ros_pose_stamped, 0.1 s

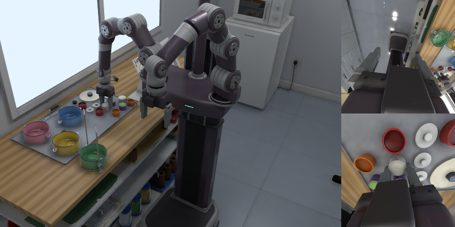R 24 -524 34, 0 0 -100, 11 -99 0, 45. L 409 57 387, 0 0 -100, 0 -100 0, 94. Base. Camera 1352 652 1174, -72 -41 -56, -51 86 4
right_pose: {position: {x: 0.0238, y: -0.5245, z: 0.0342}, orientation: {x: -0.998, y: -0.055, z: 0.002, w: 0.001}}
right_gripper: {position: 0.0447}
left_pose: {position: {x: 0.4090, y: 0.0566, z: 0.3871}, orientation: {x: -1.000, y: 0.000, z: 0.001, w: 0.001}}
left_gripper: {position: 0.0940}
base: {forward: 0.0000, left: 0.0000, turn_left: 0.000}

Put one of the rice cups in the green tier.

right_pose: {position: {x: 0.0245, y: -0.5232, z: 0.0611}, orientation: {x: -0.998, y: -0.055, z: 0.001, w: -0.003}}
right_gripper: {position: 0.0367}
left_pose: {position: {x: 0.4088, y: 0.0569, z: 0.3872}, orientation: {x: -1.000, y: 0.000, z: 0.001, w: 0.000}}
